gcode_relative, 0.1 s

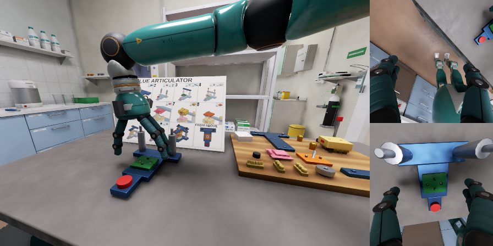R 507 -52 55, -7 -9 -99, -64 -76 11, 126, tips 0 -75 146, 12 73 146, -12 73 146. L 398 227 232, 0 0 -100, 0 -100 0, 126, tips 0 75 145, 12 -74 147, -12 -74 147. Base. Head -24 14. Camera 193 -38 204, 88 -39 -25, -41 -91 0

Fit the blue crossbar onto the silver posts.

T1 G91 G1 X-2.9 Y-5.1 Z5.2 A0.0 B0.0 C0.3 S106.8
T1 M100 (thumb) 0.0 4.0 -0.1
T1 M100 (index) 0.0 -4.4 -0.1
T1 M100 (middle) 0.0 -4.4 -0.1
